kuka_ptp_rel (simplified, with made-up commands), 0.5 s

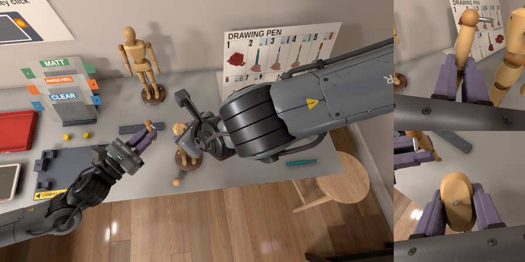R joints 121 23 -113 133 -50 -13 -27, 394 7 1058, 37 36 -86, 70 -71 1, 38. L joints 63 67 -119 132 40 -8 -135, 427 108 1010, 70 -71 -8, -72 -69 -7, 13. Torso joints 423. Base. Camera 216 -6 1530, 36 -4 -93, -11 -99 0

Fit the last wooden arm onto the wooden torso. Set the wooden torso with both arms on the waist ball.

R: GRIP(1.4)
L: PTP_REL {A1 -1.90, A2 -4.03, A3 1.10, A4 -0.64, A5 3.28, A6 -2.00, A7 -2.16}
L: GRIP(0.0)
